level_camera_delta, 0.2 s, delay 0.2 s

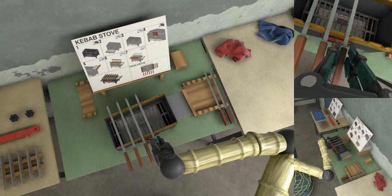R 48 1031 95, -18 88 43, 92 0 39, 19. Base. Camera 1221, 0 96 29, 100 0 0

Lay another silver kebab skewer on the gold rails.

R501495497 B500500500
